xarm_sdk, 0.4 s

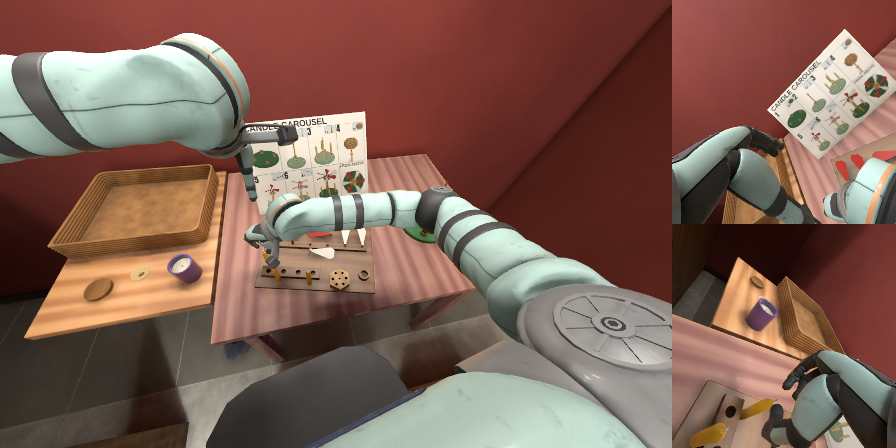R 467 23 93, 0 0 -100, 71 71 0, 12, tips 14 22 91, 15 57 92, 6 37 62. L 467 -1 335, 0 0 -100, -100 0 0, 81, tips 13 10 103, 18 -89 104, 3 -90 105. Camera 130 -28 606, 55 -24 -80, -35 -94 4
right.set_servo_cartesian([467.0, 23.3, 93.0, 179.9, 0.2, 135.1])
right.set_gripper_position(126)
right.move_thumb(14.2, 22.2, 90.6)
right.move_index(14.5, 56.6, 91.9)
right.move_middle(5.6, 36.7, 61.8)
left.set_servo_cartesian([467.4, -1.2, 335.0, 179.9, 0.1, -90.0])
left.set_gripper_position(850)
left.move_thumb(12.7, 10.3, 103.3)
left.move_index(17.8, -89.0, 104.3)
left.move_middle(3.4, -89.5, 105.2)

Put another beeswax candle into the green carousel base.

right.set_servo_cartesian([467.0, 23.8, 66.8, 179.9, 0.2, 135.1])
right.set_gripper_position(124)
right.move_thumb(14.3, 22.2, 90.6)
right.move_index(14.4, 56.3, 91.8)
right.move_middle(5.6, 36.8, 61.9)
left.set_servo_cartesian([467.6, -1.2, 334.9, 179.8, 0.1, -90.0])
